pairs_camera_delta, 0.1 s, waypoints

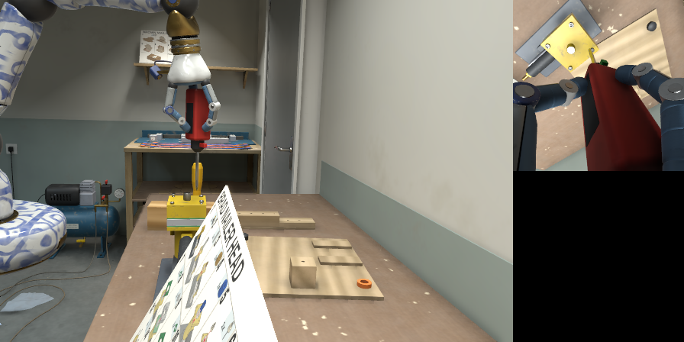R -130 -96 893, 8 95 29, 85 -22 48, 35, tips 0 -19 143, 29 10 146, -22 13 144. Base. Camera 400, 3 -98 -18

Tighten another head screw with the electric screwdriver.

position x=-23 y=-6 z=-4 rotation rx=-0.4 ry=+14.3 rz=+2.2 grip=-15 thumb thumb_x=+0 thumb_y=+21 thumb_z=-12 index index_x=-43 index_y=-17 index_z=-29 middle middle_x=+37 middle_y=-15 middle_z=-25 | base forward=+0 left=+0 turn_left=+0.0
